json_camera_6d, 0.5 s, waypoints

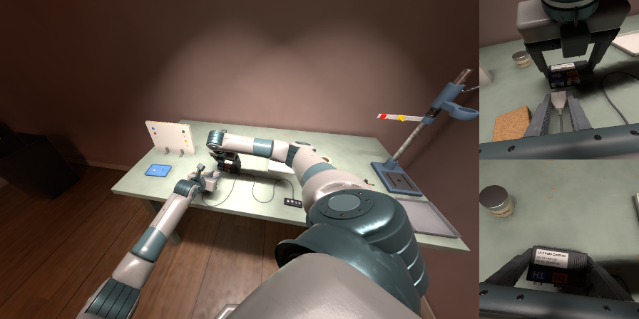R -57 26 896, 16 40 90, 94 22 -26, 109. L -122 77 838, 30 -15 94, 94 23 -26, 32. Camera 625, 0 -76 -65
{"right": {"position": [-0.057, 0.026, 0.896], "rotation": [0.308, -0.889, 0.340, 0.938, 0.224, -0.263], "gripper": 0.109}, "left": {"position": [-0.122, 0.077, 0.838], "rotation": [0.180, -0.962, -0.206, 0.938, 0.231, -0.259], "gripper": 0.032}}

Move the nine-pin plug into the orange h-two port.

{"right": {"position": [-0.057, 0.025, 0.895], "rotation": [0.307, -0.888, 0.342, 0.939, 0.224, -0.262], "gripper": 0.095}, "left": {"position": [-0.096, 0.081, 0.832], "rotation": [0.180, -0.962, -0.207, 0.938, 0.232, -0.259], "gripper": 0.018}}
